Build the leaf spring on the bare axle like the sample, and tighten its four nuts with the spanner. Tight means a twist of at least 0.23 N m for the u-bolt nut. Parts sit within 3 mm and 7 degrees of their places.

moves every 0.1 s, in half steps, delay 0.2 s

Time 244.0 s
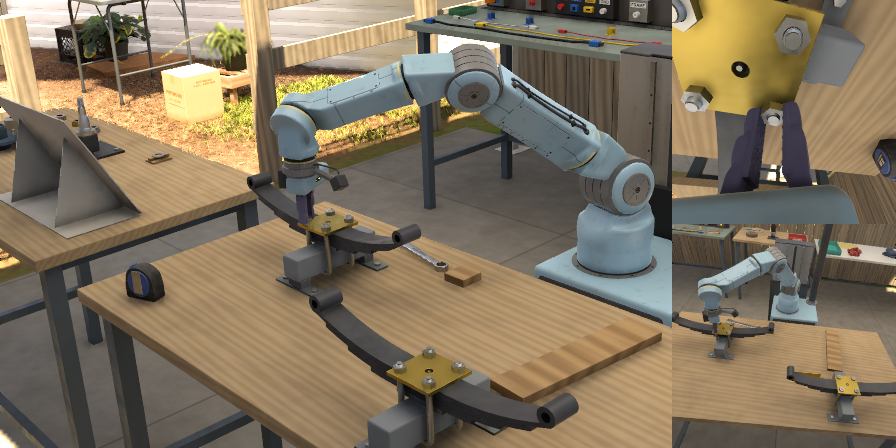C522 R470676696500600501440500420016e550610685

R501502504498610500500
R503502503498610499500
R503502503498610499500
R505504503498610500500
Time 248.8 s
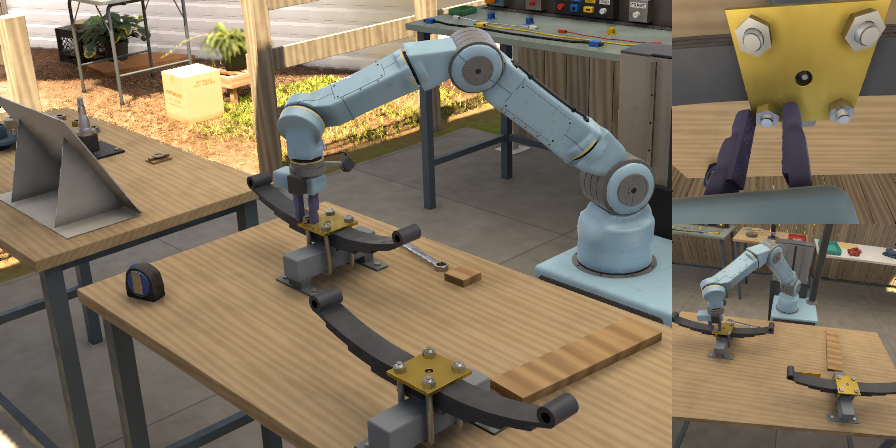C522 R475676695501600500588499452025e553601700

R499500513500390500500
R496500511500392500500
R496500509500392500500
R493500506500406500500
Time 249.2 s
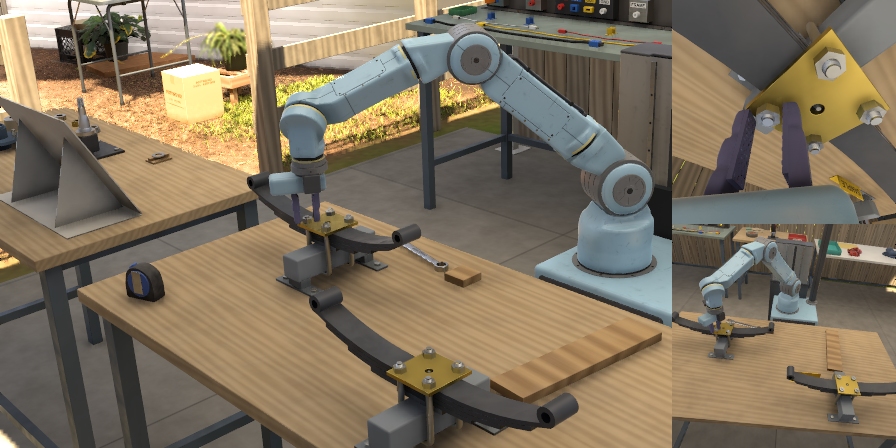C522 R475676698501600500595499532025e552601708

R490500502500424500486
R494500499500454500500
hold
hold
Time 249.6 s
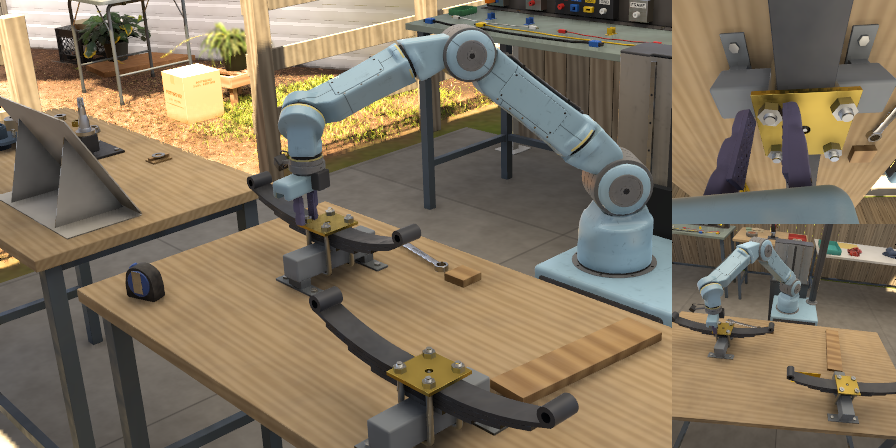C522 R473676699501600500555499584017e550602712

hold
hold
R500500500500500500490
hold
hold
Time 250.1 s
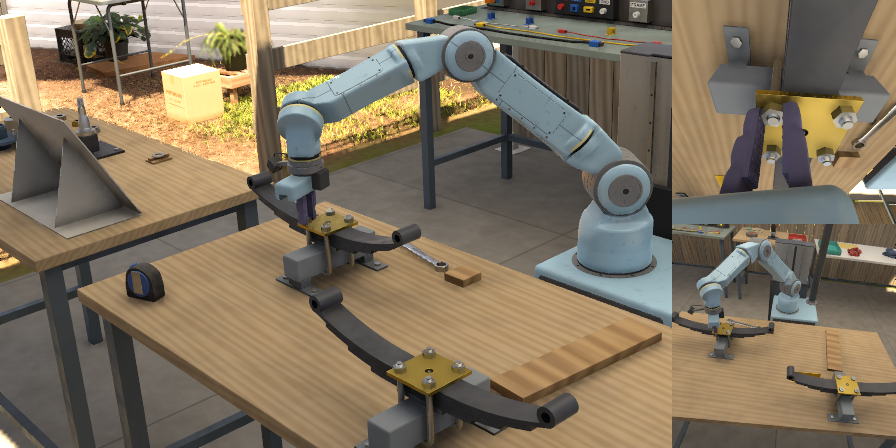C522 R473676699501600500554499584016e550602712

hold
hold
hold
R500500500500502500500
R502500500500520500500
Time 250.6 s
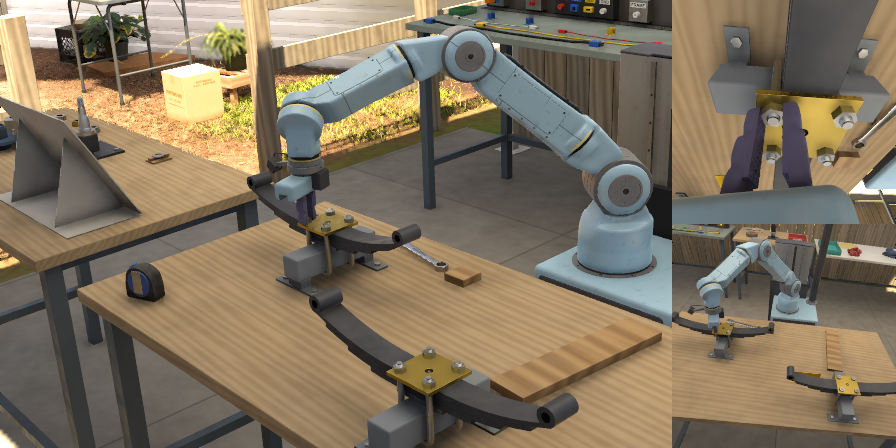C522 R473676699501600500554499584016e550602712

R503500497500546500500
R503500495500574500500
R505500495498596500500e507496468
R503500493498606500500
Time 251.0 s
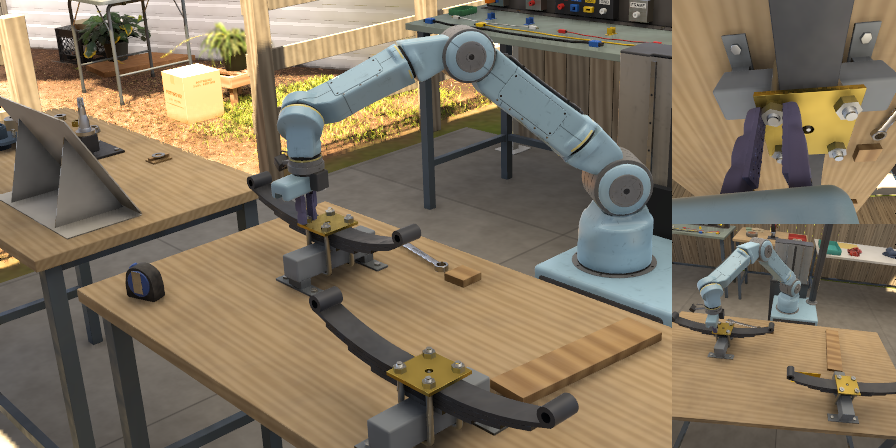C522 R474676698501600500584499554016e551602710

R503500493500608500500
R500500492500610500500
R500500492500610500500
R498500492500610500500
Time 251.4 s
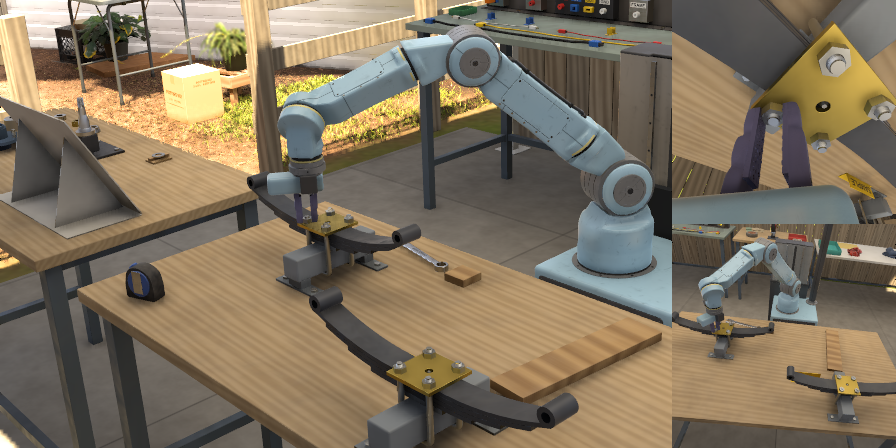C522 R474676697500600500599500486016e552602702

R498500492500610500500
R497500495500608500500
R497500495500608500500
R495500497500612500500
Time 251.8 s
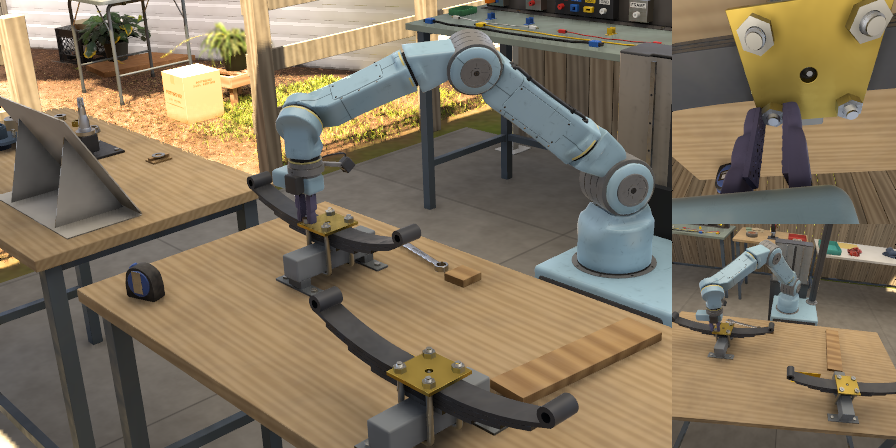C522 R473676695500600500548500412016e552604696

R495500497500610500500
R496500499500608500500
R496500501500610498500e494522464
R496502501498612499500
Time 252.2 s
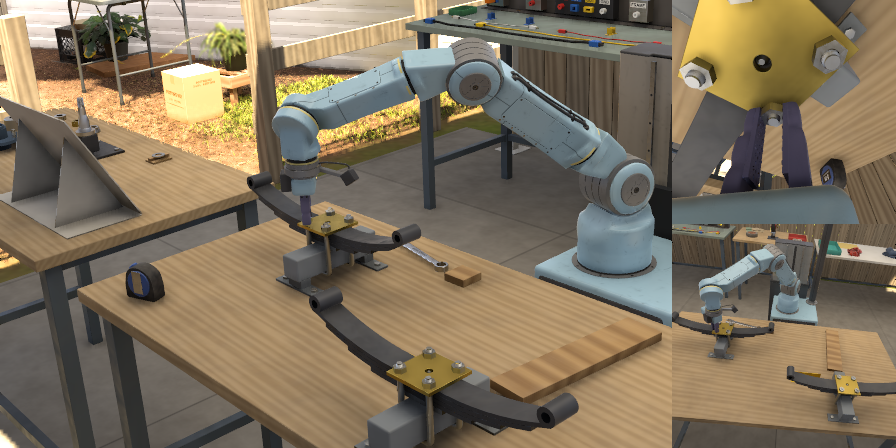C522 R471676695500600500478500403016e551607689

R497502503500610500500
R499502502500610500500
R499502504500610500500
R501502504498610500500
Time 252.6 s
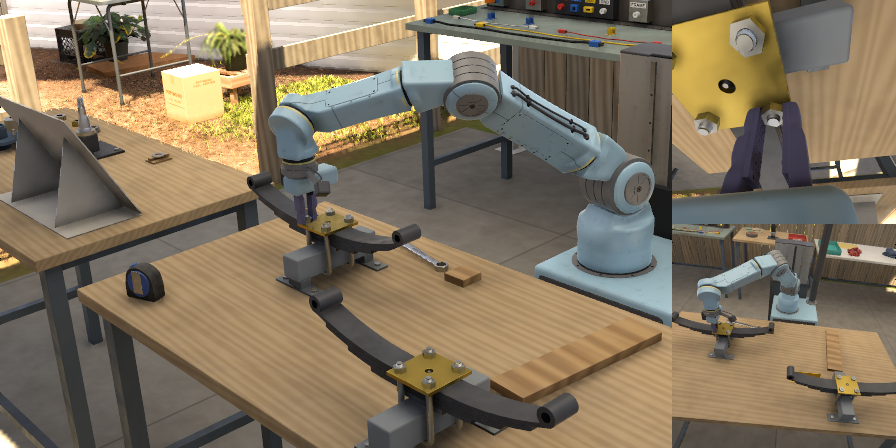C522 R470676697500600501408500460016e550612682

R503502503498610500500
R503502505498610500500e494530466
R505502503498612500500
R507502503500610500500
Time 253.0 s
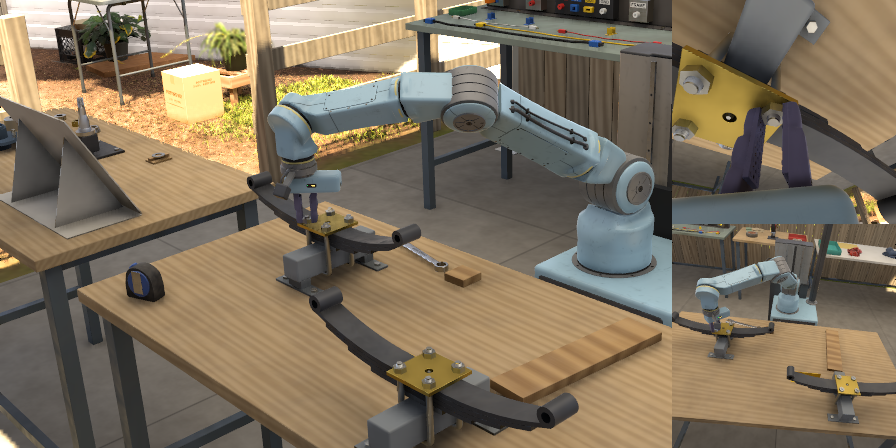C522 R470676698500600500405500532016e548617676

R509504502500610500500
R508504500500608500500
R508504500500610500500
R510504498500612500500
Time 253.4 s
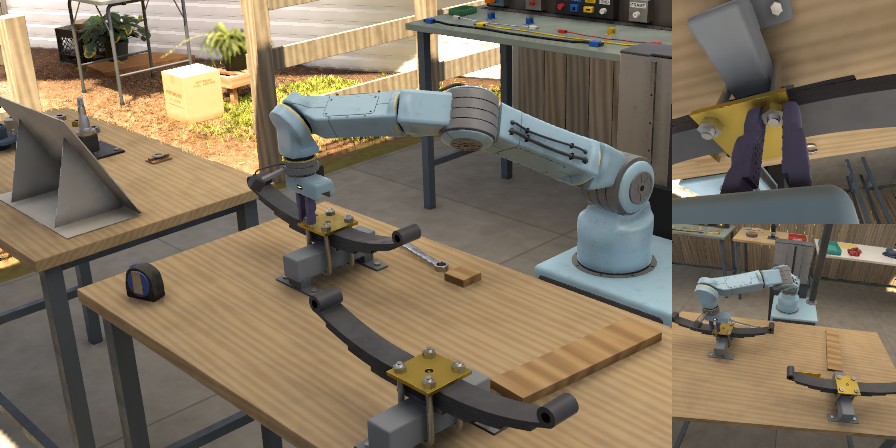C522 R471676699500600500469500595016e547623670

R510504498500608500500e495546468
R509504496500594500500
R507504496500574500500
R505504497500546500500
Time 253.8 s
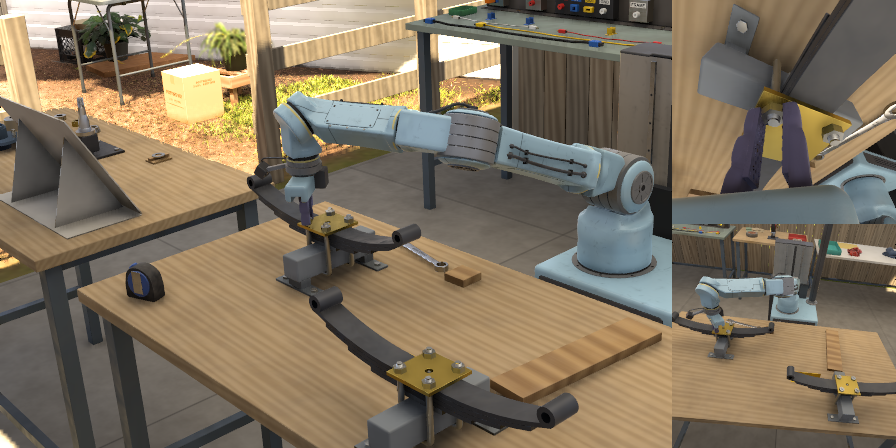C522 R473676699500600500535500594016e546632665

R503504497500518500500
hold
hold
R500500500500500500500
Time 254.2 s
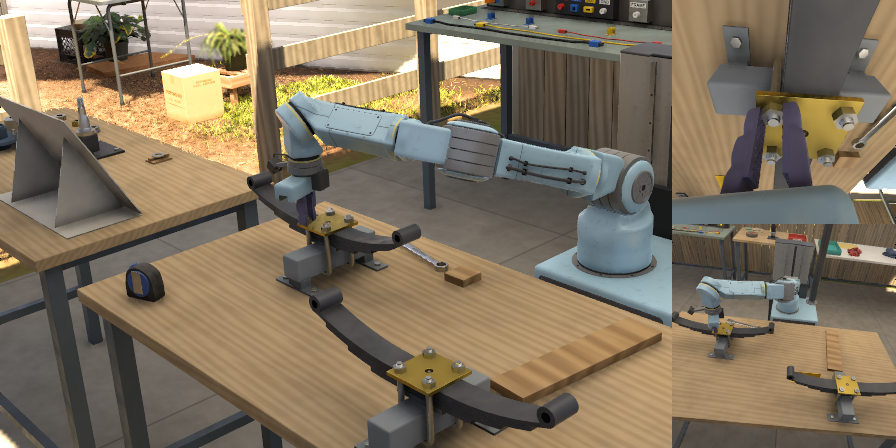C522 R473676699500600500555500584016e546634663

hold
hold
hold
R500500500500500500500
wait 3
R500500500500500500510
R500500500500500500509
hold
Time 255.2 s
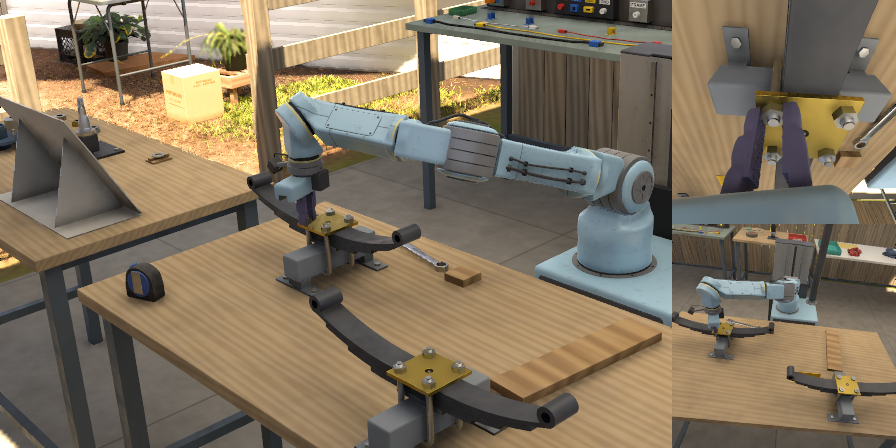C522 R473676699500600500555500583016e546634663

hold
R500500500500496500500
R500502502500474500500
R499504506500446500500
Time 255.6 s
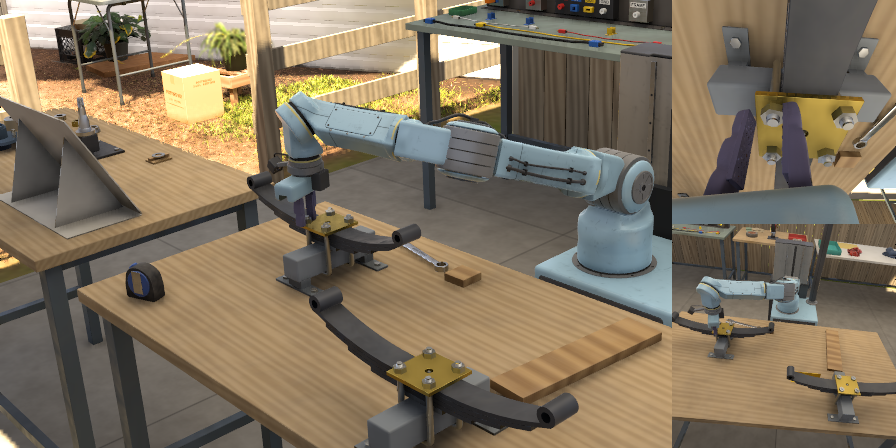C522 R473676699500600500554500584025e546634663

R496502507500420500500
R491500504500398500500
R489500498500386500500
R489500496500386498500
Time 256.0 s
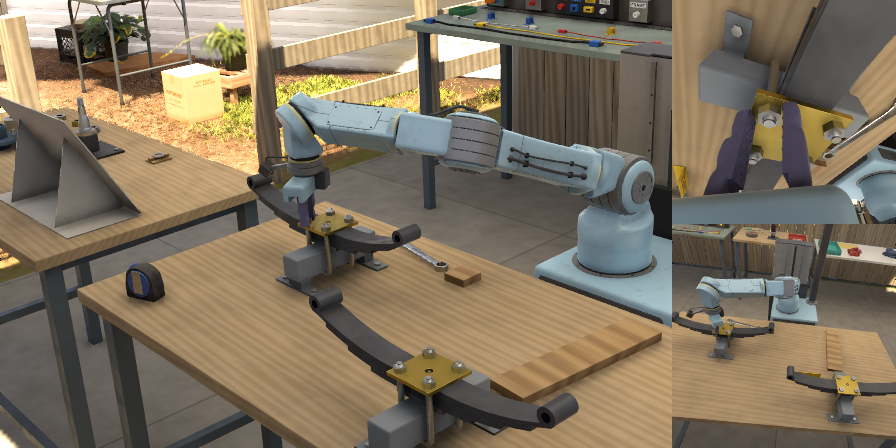C522 R472676700500600500501500600025e547627667

R488500494500386500500
R490500494500386500500e502474526
R494500491500386500500e501478524
R495500489500388500500
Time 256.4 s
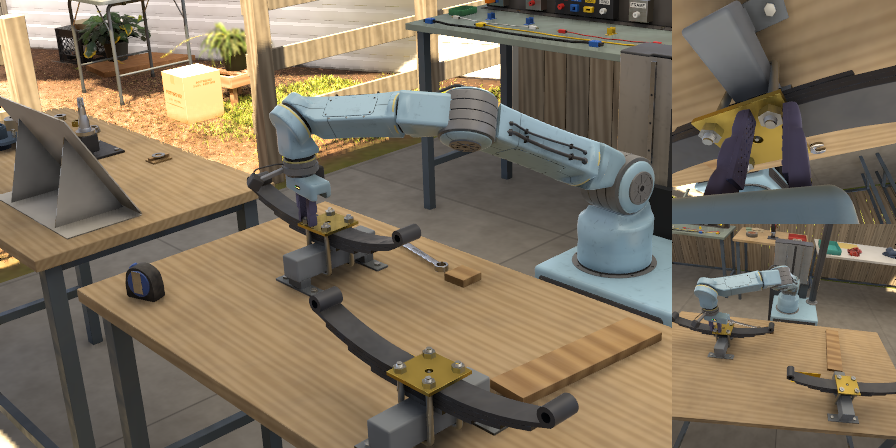C522 R470676699500600500424500565025e547620674

R498500490500388500500
R500500490500388500500
R502498489500386500500
R504498489500386500500
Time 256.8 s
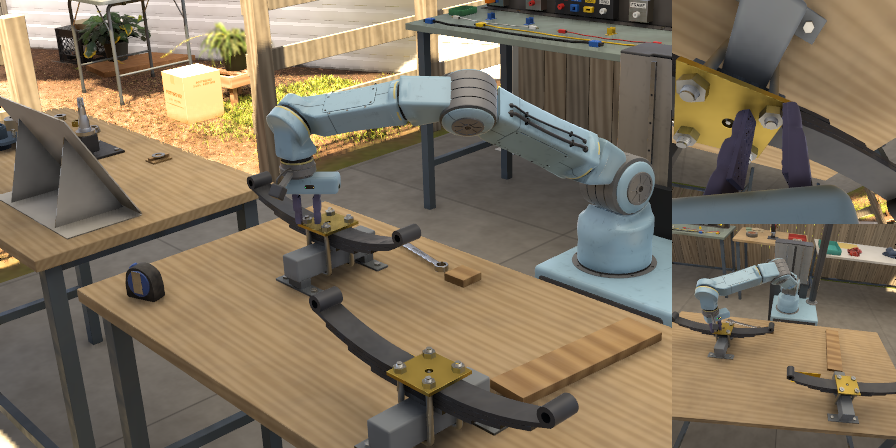C522 R469677697500600500400500496025e548615680

R506500490500384500500
R509500494500386500500
R511500495500386500500
R511498495500386500500
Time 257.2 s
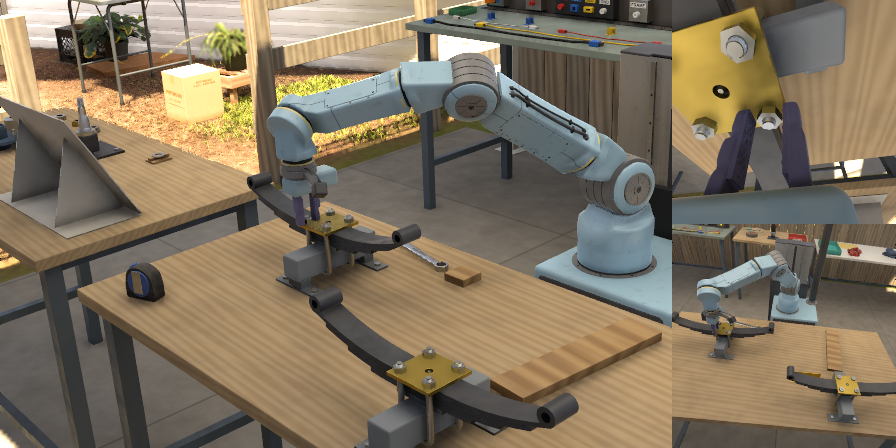C522 R471677695500600500447500415025e550609687

R510498498500386502500e509480522
R511500502502384501500
R511500504502384500500
R510500508500388500500
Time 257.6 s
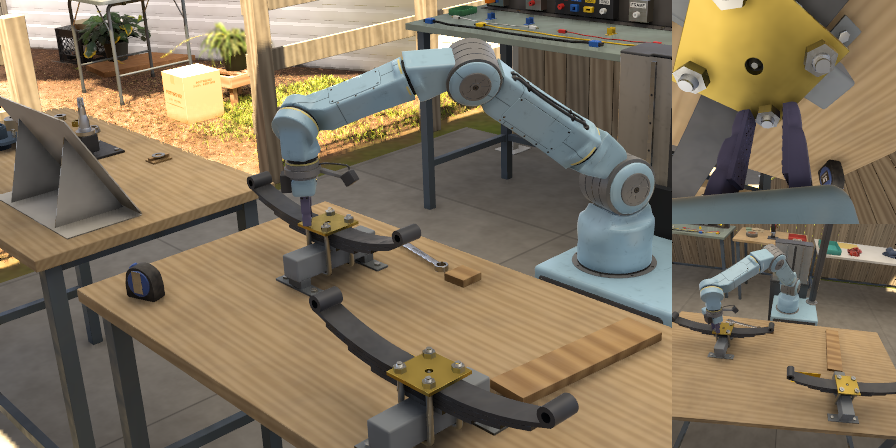C522 R473676694500600500530500405025e552605692

R509500510500386500500
R506498509500388500500
R502500508500404500500
R496500509500424500486
